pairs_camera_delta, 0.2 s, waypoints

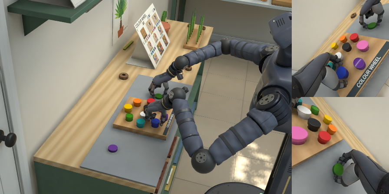R 68 -11 1984, -7 83 56, -100 -2 -9, 35, tips 15 20 124, 24 70 126, 6 70 125, -9 41 59, -21 40 53. L 46 111 1730, -7 83 56, 80 37 -46, 50, tips 15 -14 124, 24 -79 126, 6 -79 125, -10 -40 65, -22 -39 58. Base. Camera 1111, 7 -83 -55

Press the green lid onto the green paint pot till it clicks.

R: position x=+0 y=+1 z=+0 grip=-15 thumb thumb_x=+1 thumb_y=+16 thumb_z=-3 index index_x=-1 index_y=-8 index_z=-1 middle middle_x=+0 middle_y=-7 middle_z=-2 ring ring_x=-1 ring_y=+1 ring_z=-2 little little_x=+0 little_y=+1 little_z=-2 | L: position x=+0 y=+4 z=+2 rotation rx=-0.2 ry=+0.1 rz=-0.1 grip=+1 thumb thumb_x=+0 thumb_y=+0 thumb_z=+0 index index_x=+0 index_y=+0 index_z=+0 middle middle_x=+0 middle_y=+0 middle_z=+0 ring ring_x=+0 ring_y=+0 ring_z=+1 little little_x=+0 little_y=+0 little_z=+1 | base forward=+0 left=+0 turn_left=+0.0
